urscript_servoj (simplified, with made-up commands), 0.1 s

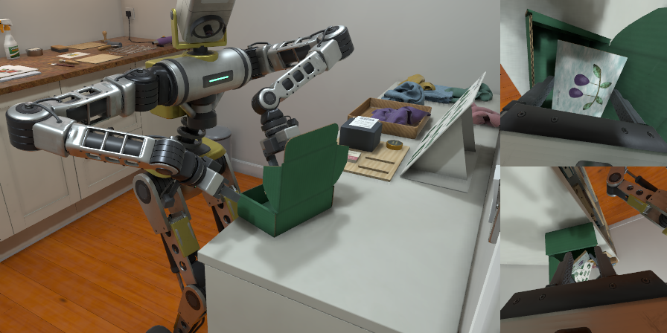R joints 79 85 -90 122 -54 52 -65, 347 -207 102, 8 74 -67, -99 11 0, 41. L joints 109 9 -112 117 -115 72 18, 408 -26 98, 54 -7 -84, 83 -10 55, 104. Torso joints 385. Base. Camera 976 -843 597, -60 68 -43, 75 66 1
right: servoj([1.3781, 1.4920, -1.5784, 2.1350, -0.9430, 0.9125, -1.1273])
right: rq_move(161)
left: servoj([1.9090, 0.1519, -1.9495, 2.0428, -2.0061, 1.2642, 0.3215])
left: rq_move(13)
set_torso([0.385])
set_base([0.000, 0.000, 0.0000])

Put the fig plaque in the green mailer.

left: servoj([1.8671, 0.1518, -1.9620, 1.9955, -1.9748, 1.2330, 0.2702])
left: rq_move(28)
set_base([0.000, 0.000, 0.0002])
